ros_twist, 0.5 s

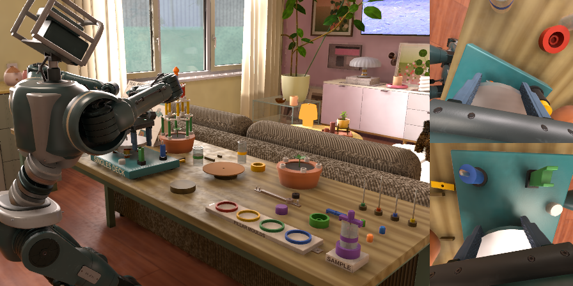R 420 128 91, 0 -3 -100, -97 -22 1, 71. L 385 297 93, -1 2 -100, 97 23 0, 72. Base. Camera -532 -1308 562, 66 70 -26, 73 -69 0

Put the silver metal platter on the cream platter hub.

right_twist: {linear: {x: 0.000, y: -0.002, z: -0.006}, angular: {x: 0.00, y: 0.00, z: 0.00}}
right_gripper: {position: 0.070}
left_twist: {linear: {x: 0.000, y: 0.001, z: -0.007}, angular: {x: 0.00, y: 0.00, z: 0.00}}
left_gripper: {position: 0.070}
cmd_vel: {linear: {x: 0.000, y: 0.000}, angular: {z: 0.000}}
